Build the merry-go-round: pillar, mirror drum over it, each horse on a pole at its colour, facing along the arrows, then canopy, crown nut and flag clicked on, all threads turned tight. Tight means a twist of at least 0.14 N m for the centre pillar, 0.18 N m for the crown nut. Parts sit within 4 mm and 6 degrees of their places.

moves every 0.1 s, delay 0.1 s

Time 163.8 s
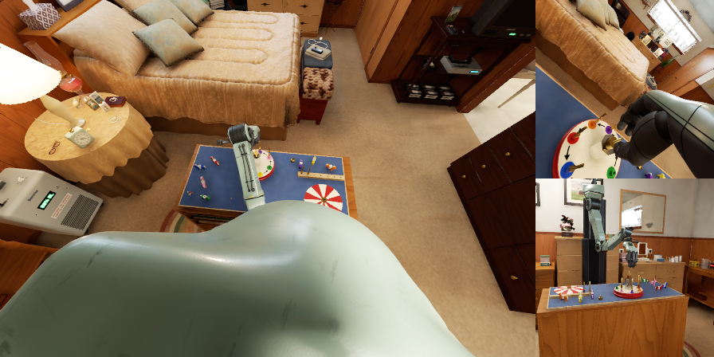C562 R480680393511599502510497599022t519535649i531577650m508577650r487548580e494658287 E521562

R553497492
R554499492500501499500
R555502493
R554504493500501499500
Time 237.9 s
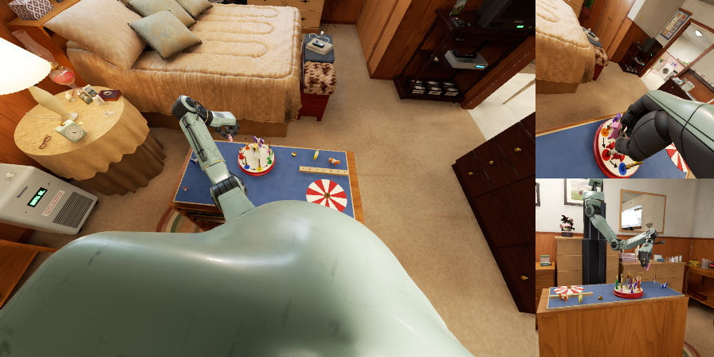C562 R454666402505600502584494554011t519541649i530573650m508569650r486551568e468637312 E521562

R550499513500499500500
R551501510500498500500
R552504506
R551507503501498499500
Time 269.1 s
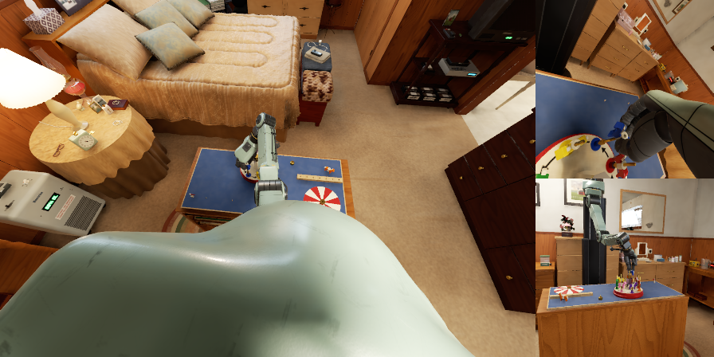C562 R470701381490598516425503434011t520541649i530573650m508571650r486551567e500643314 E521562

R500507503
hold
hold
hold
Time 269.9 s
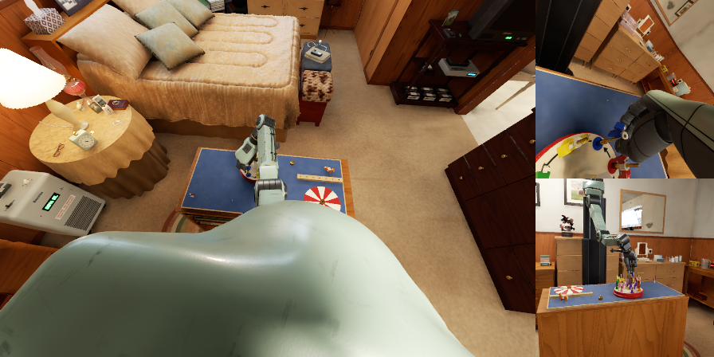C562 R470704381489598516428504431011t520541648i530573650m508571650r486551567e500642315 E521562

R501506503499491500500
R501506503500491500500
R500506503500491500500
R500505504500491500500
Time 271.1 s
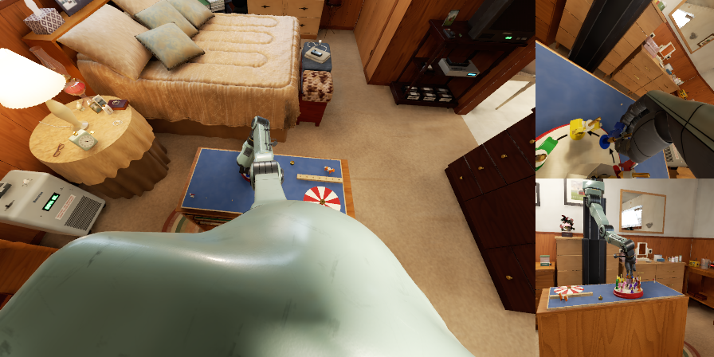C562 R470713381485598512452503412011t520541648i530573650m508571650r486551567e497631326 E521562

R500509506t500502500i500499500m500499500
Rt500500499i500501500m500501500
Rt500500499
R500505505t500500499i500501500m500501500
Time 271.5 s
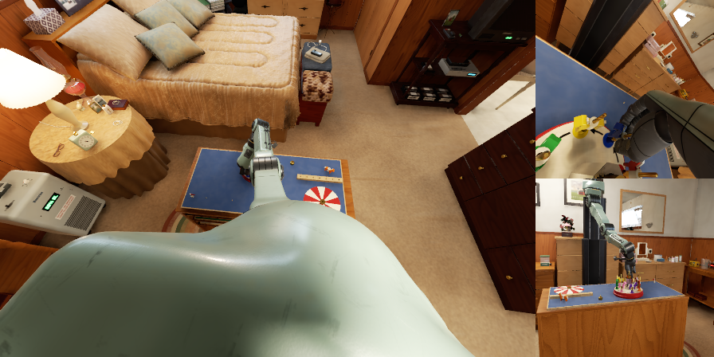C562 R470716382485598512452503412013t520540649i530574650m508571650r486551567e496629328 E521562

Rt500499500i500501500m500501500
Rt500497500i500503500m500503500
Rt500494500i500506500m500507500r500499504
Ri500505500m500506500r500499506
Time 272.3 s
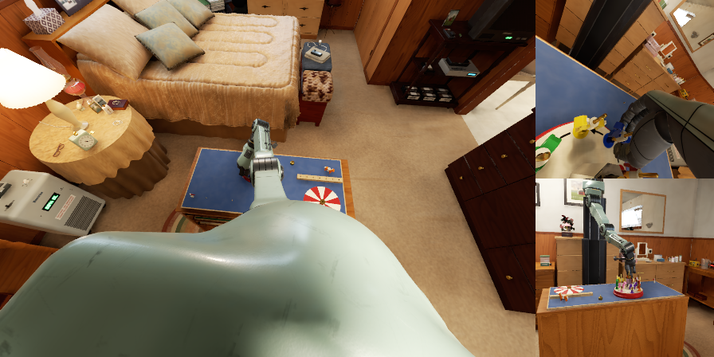C562 R470716381485598512452503412026t519534648i530579650m508579650r487550575e497630327 E521562

Rr500499502
hold
R499503506r500500501
R499496505
R500488505
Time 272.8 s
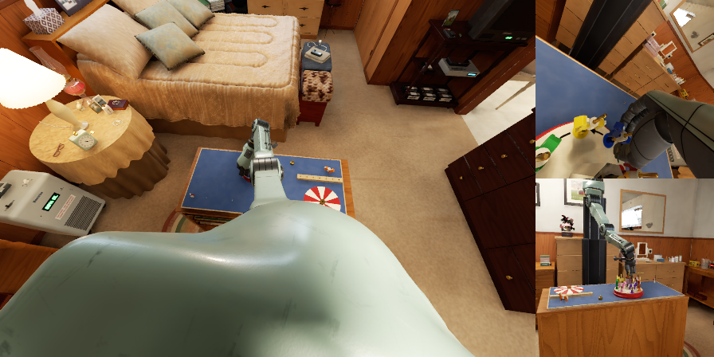C562 R470716381485598512452503412026t519533648i530579650m508579650r487548579e496630327 E521562

R501483503
R501481502
R500486502499503500500
R500493502499506500500
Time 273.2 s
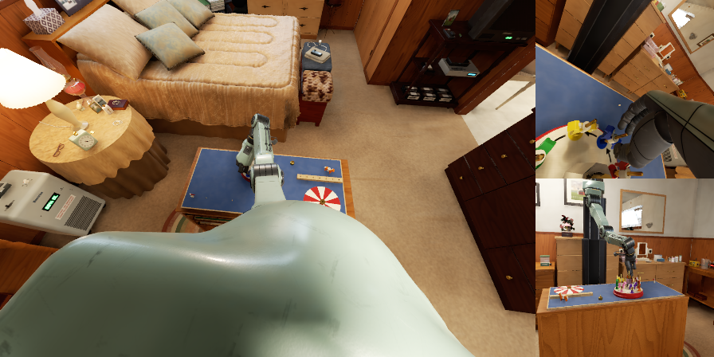C562 R470708381485598512452504412026t519533648i530579650m508579650r487549580e497634324 E521562

R500495503500508500500
R500494503500510500500
R500493502499511500500
R500492502499511500500
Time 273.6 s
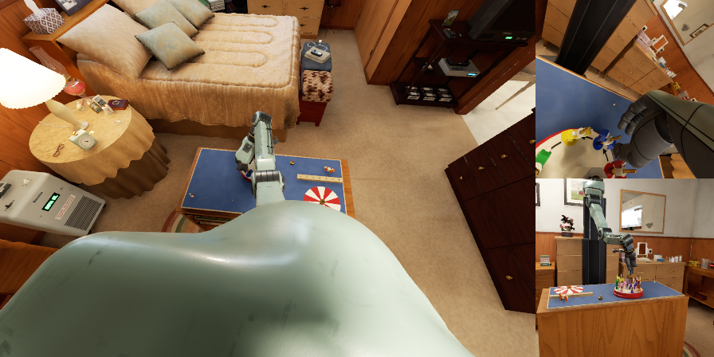C562 R470703381487598514442504419026t519533648i530579650m508579650r487549580e498638319 E521562

R500493503500511500500
R500494503500510500500
R500496502500508500500
R500497502500506501500
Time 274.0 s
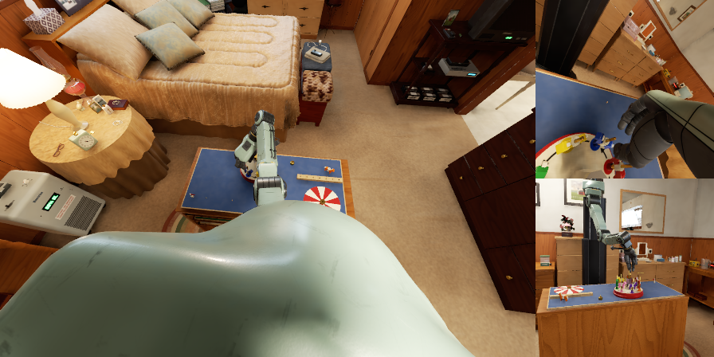C562 R470699381490598515429504429026t519533648i530579650m508579650r487549580e499642315 E521562

R500500502
R500501503500501500500
hold
hold
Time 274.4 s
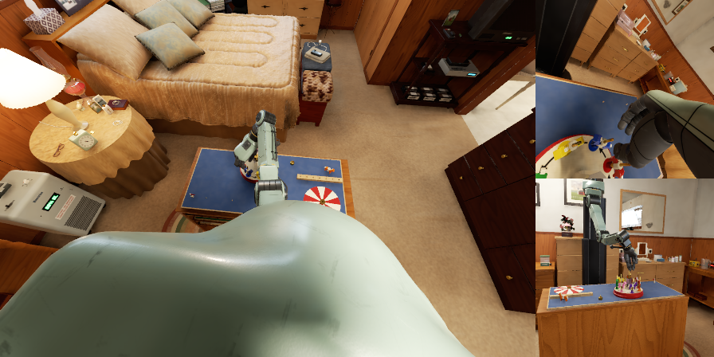C562 R470697381490598516425503434026t519533648i530579650m508579650r487549580e500643314 E521562

R506503504499504500500t500498501i500503501m500502500
R512502506499509500500i500503501
R520501509499515500500i500502500
R526501511499519500500t500499500
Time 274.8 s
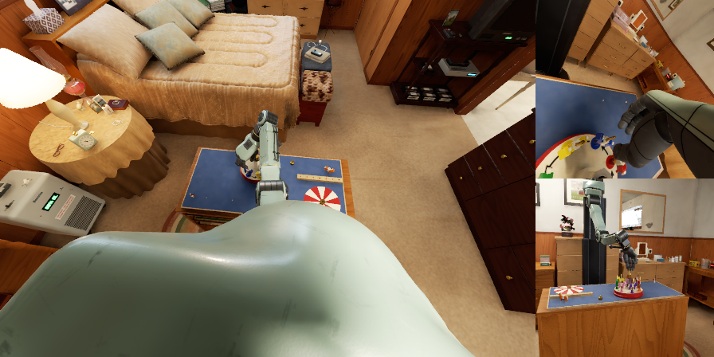C562 R473697382491598516421503439030t519532649i530581651m509581650r487549580e502644313 E521562

R532502512498523500500
R535503512498525500500
R536502512499526500500
R537502512499526500500
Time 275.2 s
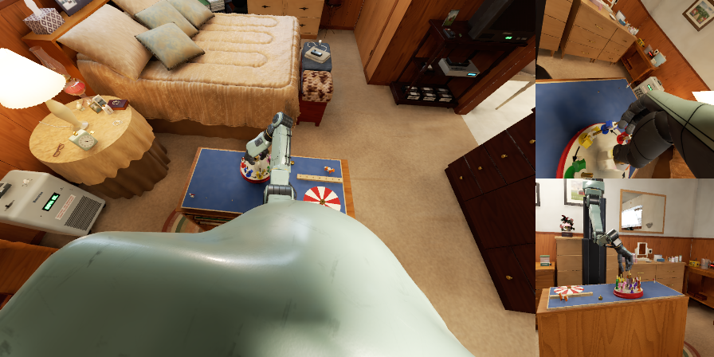C562 R486697386497599516405502468031t519531649i530581650m509581650r487549580e508646310 E521562

R537502511498525501500
R537502510498525501500
R538503509499526500500
R539503509499526500500
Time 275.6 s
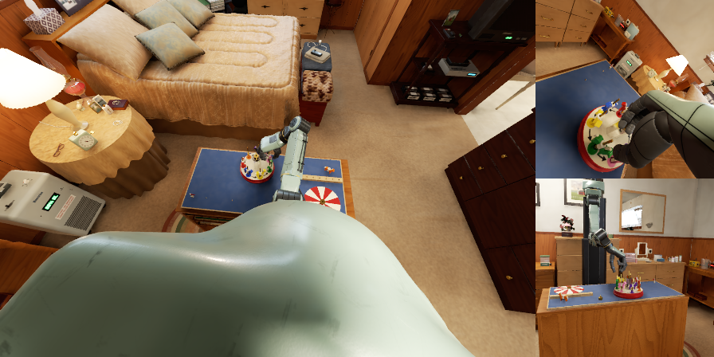C562 R502697390501599513400500507031t519531649i530581650m509581650r487549580e515648305 E521562

R538503509499526501500
R538503508499526501500
R539504507499525501500
R539504507499525501500
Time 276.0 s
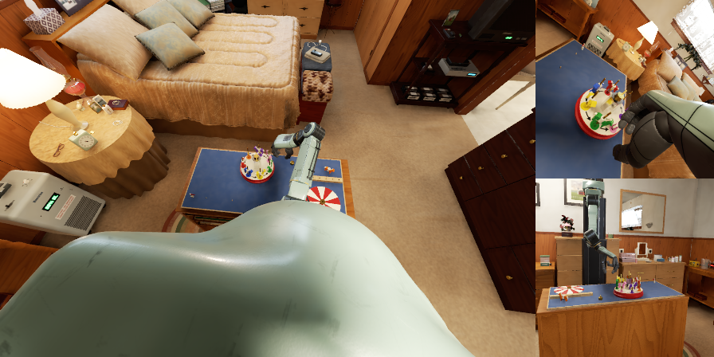C562 R519697392504599510411499546031t519531649i530581650m509581650r487549580e520651300 E521562

R538505506500526501500
R538505504500526501500
R538505504500526501500
R538505504500526501500
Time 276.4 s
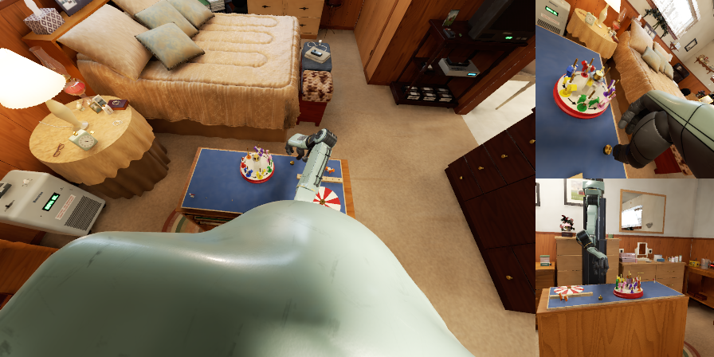C562 R536698394505600507436498577031t519531649i530581650m509581650r487549580e523653295 E521562

R538506503500525501500
R538507502500525501500
R537507502500526500500
R537508501500526500500
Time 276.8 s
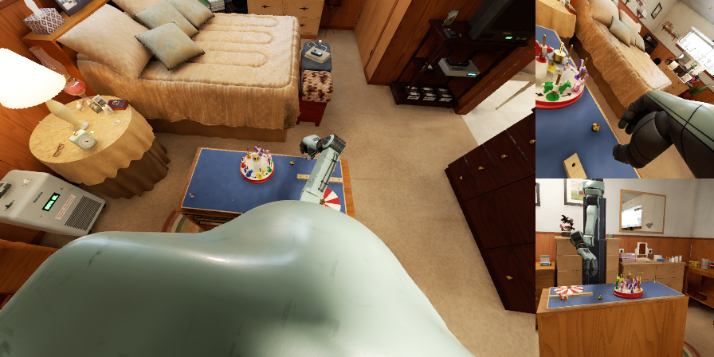C562 R553700394504600505471497596031t519531649i530581650m509581650r487549580e525654292 E521562

R536508501501526501500
R536509500501526501500
R536511499501525500500
R535513499501525500500
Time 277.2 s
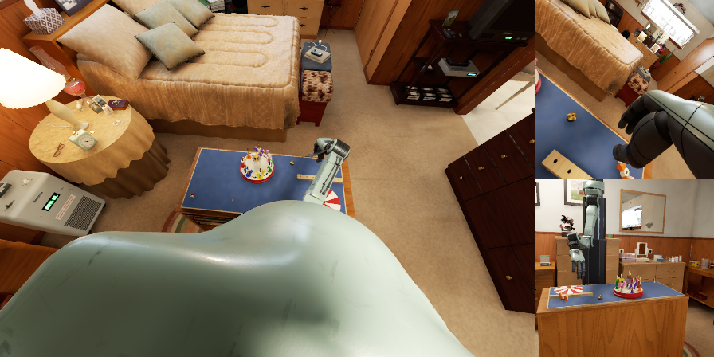C562 R569702394503600504511496599031t519531649i530581650m509581650r487549580e526654290 E521562

R534515499501526500500
R532518499501526500500
R528522499501522500500
R524525499500518500500
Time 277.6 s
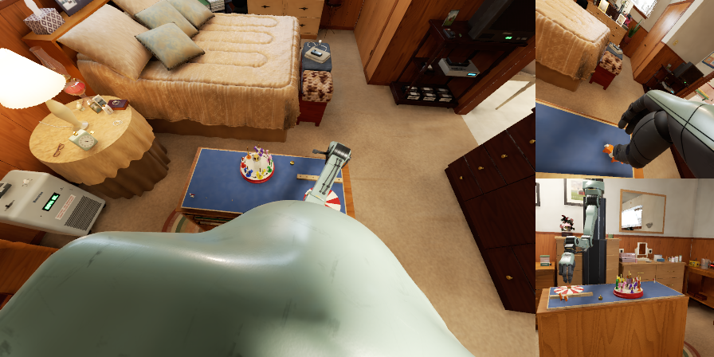C562 R584707392503600505548495588031t519531649i530581650m509581650r487549580e528654291 E521562

R515524500500512499500
R507520501500505499500
R502512502
hold
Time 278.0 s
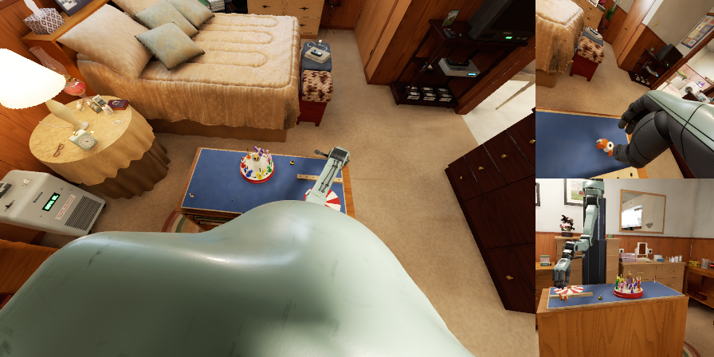C562 R590716391503600505564494577031t519531649i530581650m509581650r487549580e529652293 E521562

hold
hold
hold
R501503502500501500500
hold
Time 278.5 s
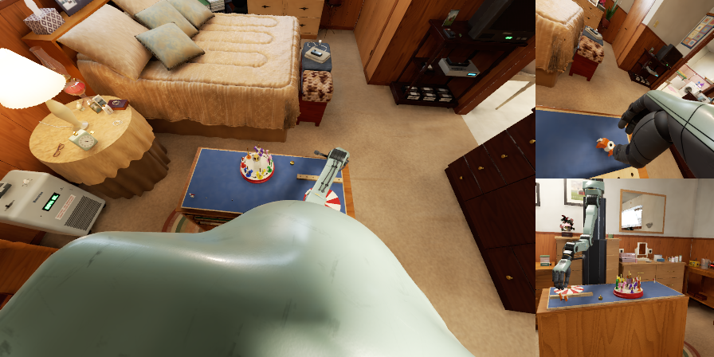C562 R591717391504600505563494577031t519531649i530581650m509581650r487549580e529652293 E521562

hold
R501509503
R501515503
R501521503
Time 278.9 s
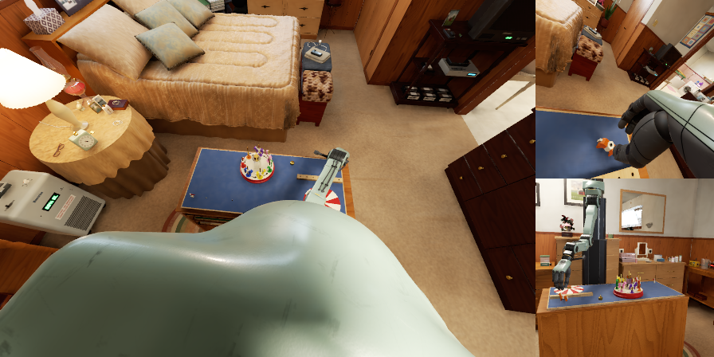C562 R591718391504600505564494576031t519531649i530581650m509581650r487549580e529652293 E521562

R502526503
R502526503
R502521503
R501516503
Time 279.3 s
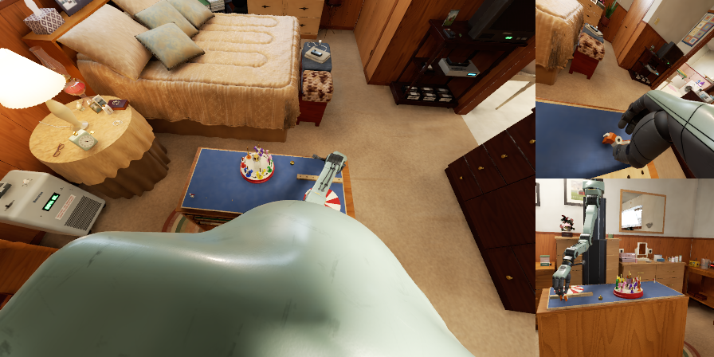C562 R591727392504600505564494577031t519531649i530581650m509581650r487549580e531650295 E521562

R501512502
R501508502
hold
hold
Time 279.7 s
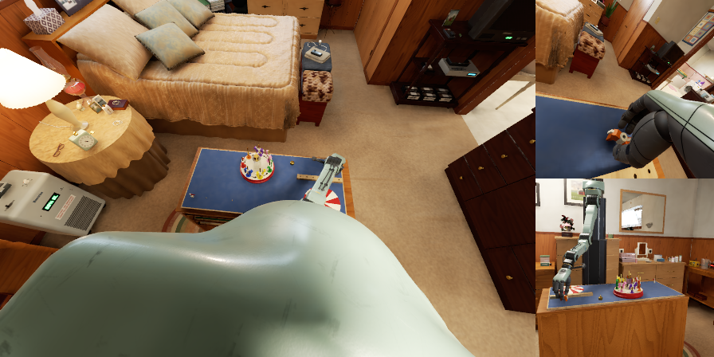C562 R591731392504600505564494577031t519531649i530581650m509581650r487549580e532649297 E521562

Rt500503500i500498500m500498500
Rt500506500i500495500m500494500
Ri500495500
Rt500505500i500495500m500494500
Rt500505500i500495500m500494500
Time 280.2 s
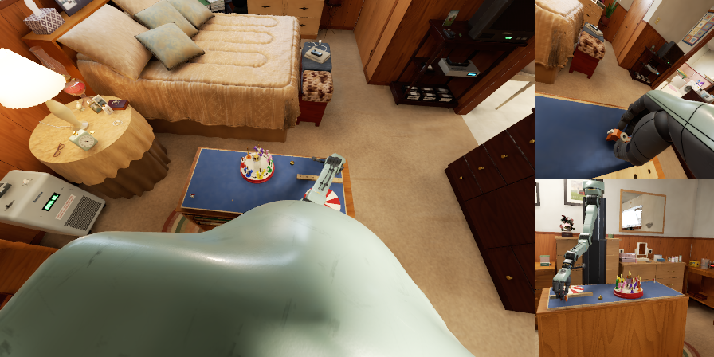C562 R591731392504600505564494577022t519536649i530577650m509576650r487549580e532649297 E521562

Rt500505500i500495500m500494500
Rt500505500i500494500m500494500
Rt500501499i500499499m500498499
Rt500506498i500498499m499498498r500500499
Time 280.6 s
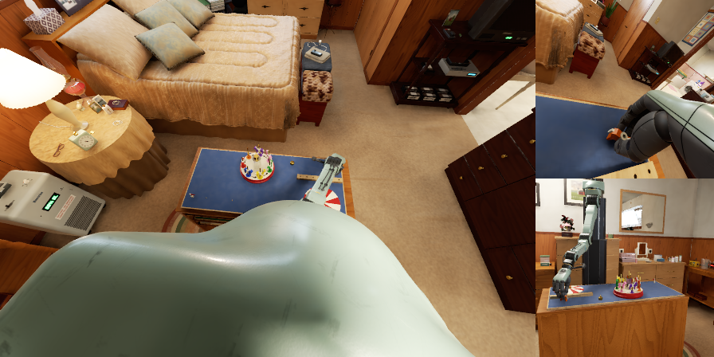C562 R591731392504600505564494577013t519539649i531572650m509571651r487549580e532649297 E521562

Rt501510497i499497499m499497498r500500496
Rt501512497i499495499m499495498
Rr500500496
Rm500494498r500500497
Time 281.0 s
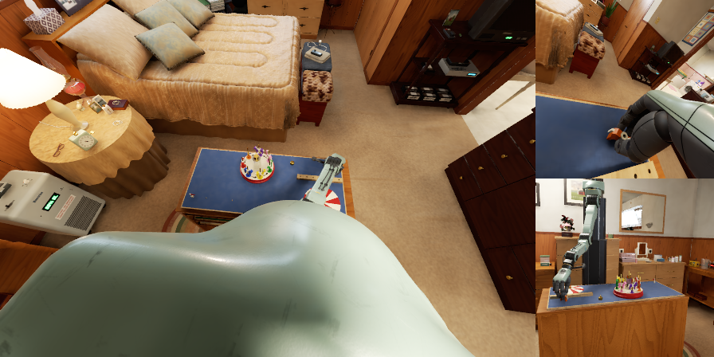C562 R591731392504600505564494577012t519540649i530572650m508571650r487549577e532649297 E521562

Rr500500497
Rr500501497
hold
Rr500501497
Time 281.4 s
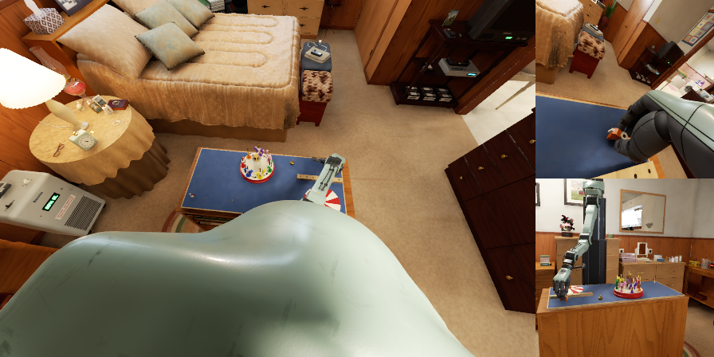C562 R591731392504600505564494577011t519540649i530572650m508570650r487549573e532649297 E521562

hold
R502503502r500501497
hold
hold
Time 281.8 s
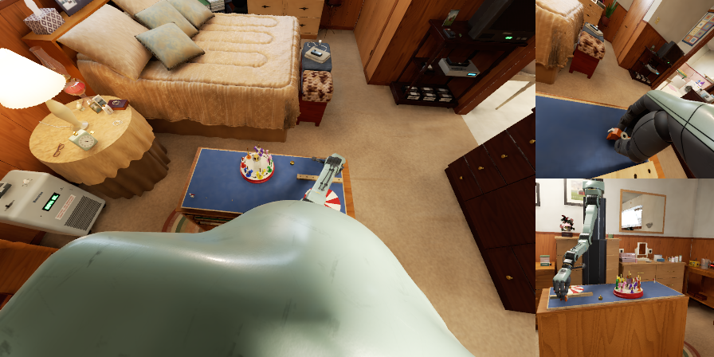C562 R591731392504600505564494577011t519540649i530572650m508570650r487550569e532649297 E521562

Rr500501499
hold
R500500502
R499492502499501500500
R491485501499505500500
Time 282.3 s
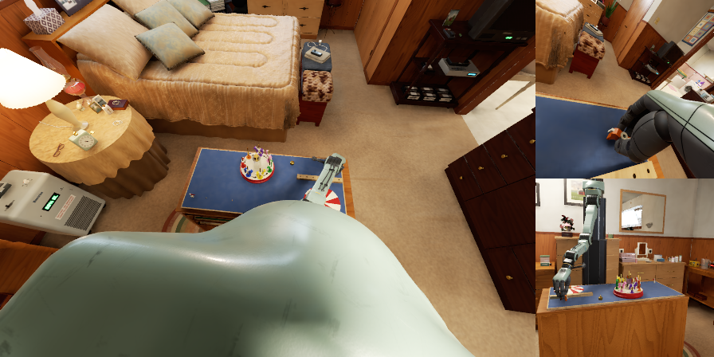C562 R591730391504600505564494576011t519540649i530572650m508570650r486552568e531650296 E521562

R479481499500511500500
R468482496500516500500
R462486495499520500500
R458490495499523500500
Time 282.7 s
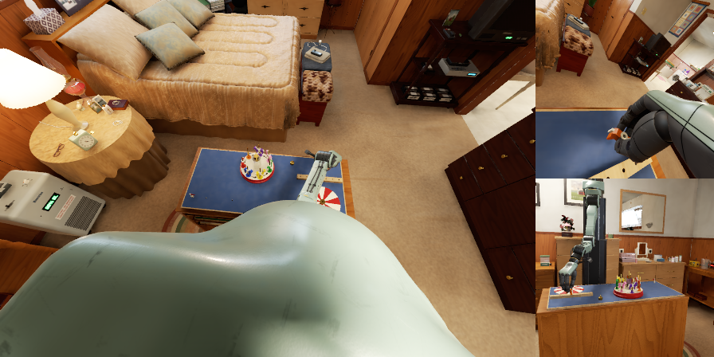C562 R580721390505600504577494563011t519540649i530572650m508570650r486552568e523654292 E521562

R455494495499524499500
R453498494499525500500
R451500494499526500500
R451501494499525500500
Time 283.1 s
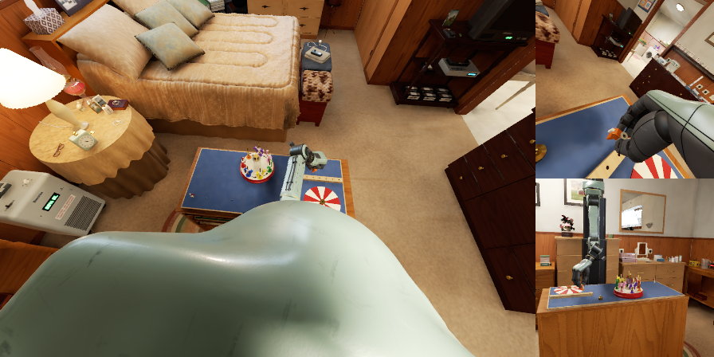C562 R560717386506600502595494531011t519540649i530572650m508570650r486552568e513657290 E521562

R451504494499525500500
R451508494498526501500
R451511495498526501500
R453514495498524500500
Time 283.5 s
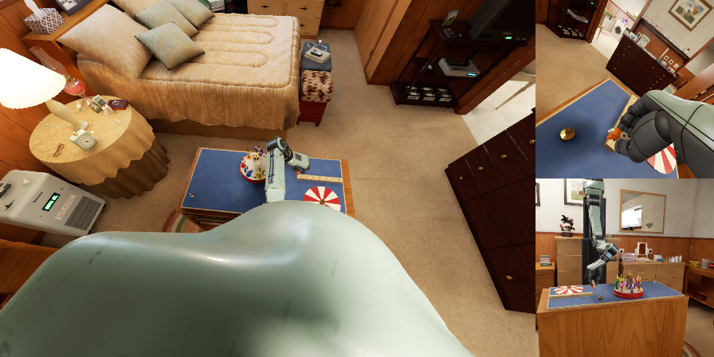C562 R539718383506600500600494492011t519540649i530572650m508570650r486552568e504654298 E521562

R459519496499521500500
R468522498499516501500
R481520500499510501500
R492516502
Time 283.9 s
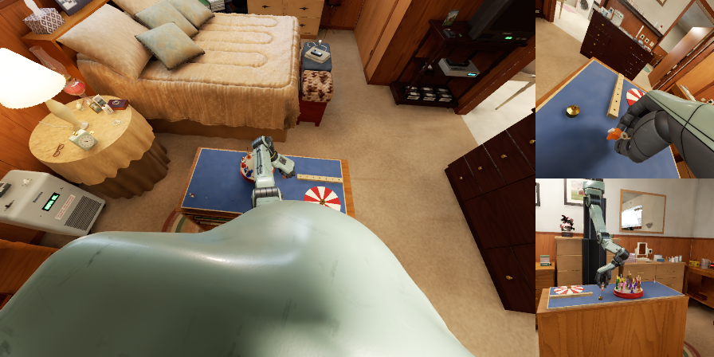C562 R523725380507600497593493465011t519540649i530572650m508570650r486552568e498647309 E521562

R498510503499501501500
R500505503
hold
hold
hold
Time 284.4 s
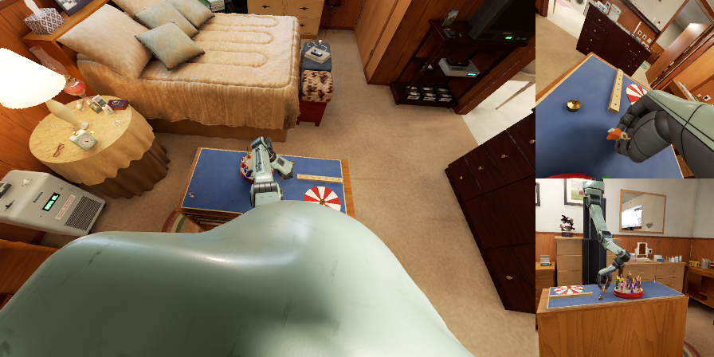C562 R521728380506600497593493463011t519540649i530572650m508570650r486552568e497644312 E521562

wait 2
R500507503
R499511504500501500500
R499511505
R500508505t500508498m500496499
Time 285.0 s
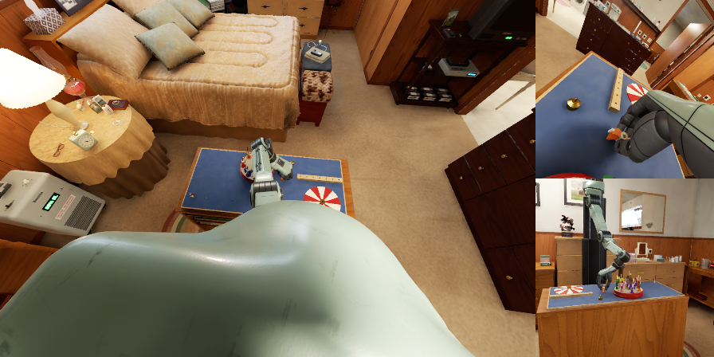C562 R521730380506600496592493463011t519540649i530572650m508570650r486552568e496643314 E521562

R500507504t500503499i500499499m500499499
R500505504t500499500i500501500m500500499
Rm500501500
Rt500499500i500501500m500501500
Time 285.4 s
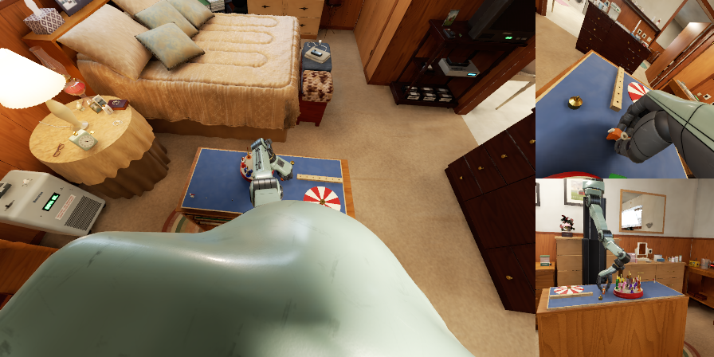C562 R521731380506600497592493462013t519539649i531572650m508571650r486552568e496642315 E521562

Rt500499500i500501500m500501500
Rt500497500i500503500m500503500
Rt500494500i500506500m500508500r500499503
Rt500493500i500507500m500509500r500499506
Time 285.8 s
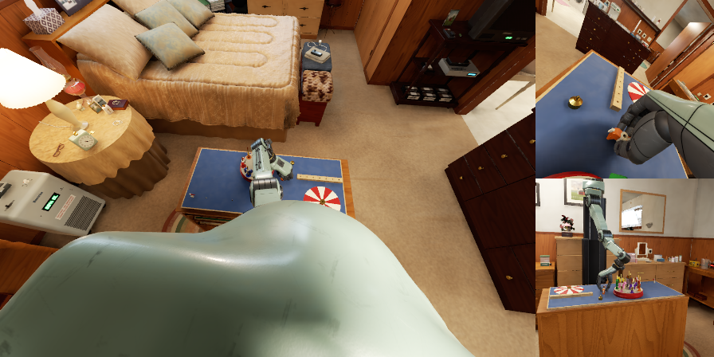C562 R521731380506600497592493462018t519537649i531575650m508574650r486552568e496642315 E521562

Rr500499506
Rr500499506
Rr500499505
Rr500498505
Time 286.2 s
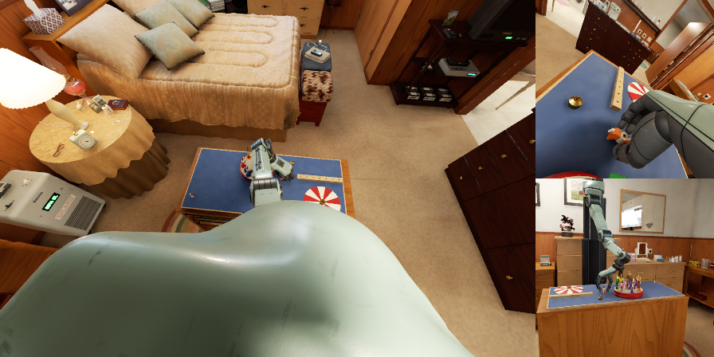C562 R521731380506600497592493462031t519531649i531581650m509582650r487550576e496642315 E521562

Rr500499503
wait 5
R500503504
hold
hold
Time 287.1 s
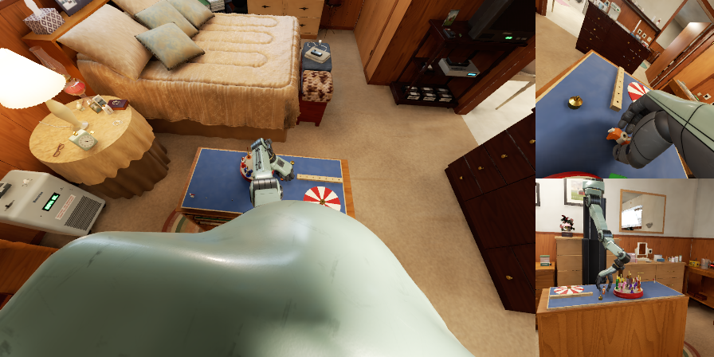C562 R521731380506600497592493462032t519531649i531581650m509582650r487549579e496642315 E521562

hold
R500496503
R500488502500498500500
R500485502500493500500
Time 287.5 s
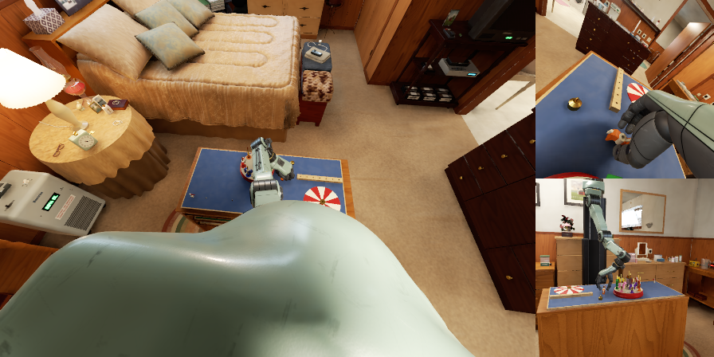C562 R521728380506600497593493463032t519531649i531581650m509582650r487549579e496643314 E521562

R500485502500488500500
R500487502500483500500
R500488501500478500500
R500491501500475500500
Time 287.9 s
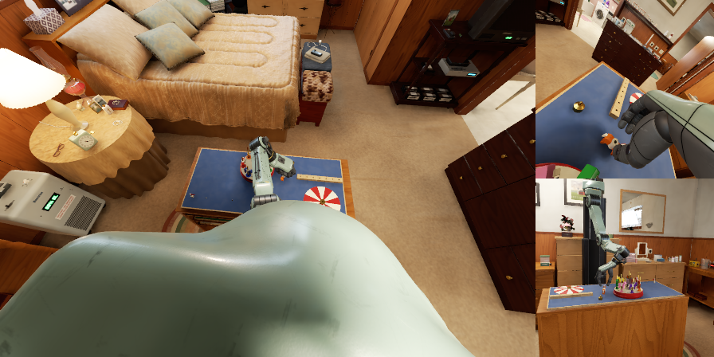C562 R521721380506600498598494483032t519531649i531581650m509582650r487549579e497650303 E521562

R501493501500474500500
R500494501500473500500
R500495501500473500500
R501497501501474500500
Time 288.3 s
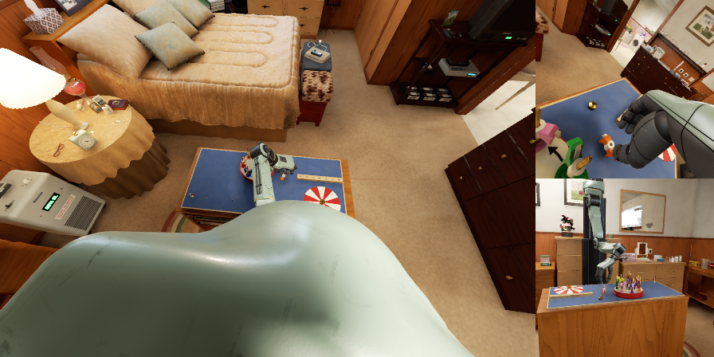C562 R521717380506600500597494523032t519531649i531581650m508582650r487549579e498658288 E521562

R501498502501474500500
R500498502501474500500
R500498501501474500500
R501499501500474500500
